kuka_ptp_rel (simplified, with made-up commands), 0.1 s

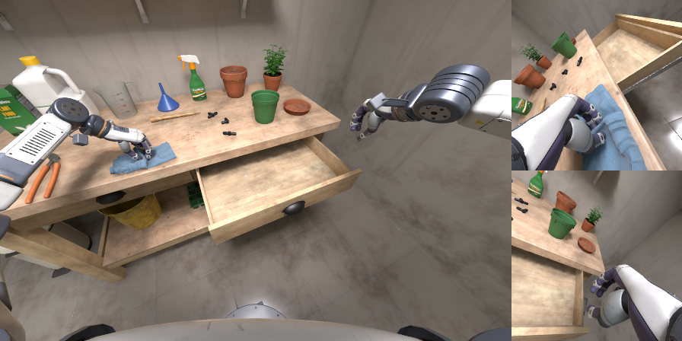R joints 131 69 -122 117 -112 55 -126, 568 -309 313, 21 1 -98, 98 4 21, 22, tips 15 28 124, 24 65 125, 6 65 125, -10 40 66, -22 40 59. L joints 65 60 -54 67 103 -78 -58, 603 423 175, 1 2 -100, -51 86 1, 7, tips 15 -34 125, 24 -57 125, 6 -54 125, -10 -40 66, -22 -39 60. Torso joints 616. Base. Camera 129 0 606, 69 0 -73, 0 -100 0

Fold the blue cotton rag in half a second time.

R: GRIP(21.9)
L: PTP_REL {A1 0.02, A2 -0.08, A3 0.00, A4 -0.02, A5 -0.05, A6 0.01, A7 0.04}
L: GRIP(0.6)
L: SET_thumb({thumb_x 0.0, thumb_y -1.7, thumb_z 0.1})
L: SET_index({index_x 0.0, index_y 1.3, index_z 0.4})
L: SET_middle({middle_x 0.0, middle_y 1.5, middle_z 0.1})
